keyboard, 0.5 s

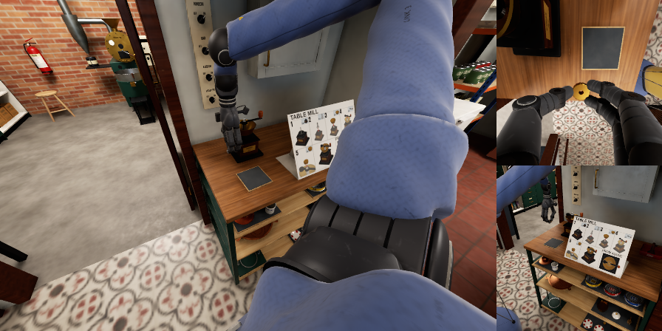R -76 409 611, -1 100 0, 43 0 -90, 20, tips 0 -21 176, 15 22 177, -15 20 177. Base. Head -46 40. Camera 577, 0 65 76, 100 0 0

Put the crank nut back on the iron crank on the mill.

> d20 r72 w87 x15
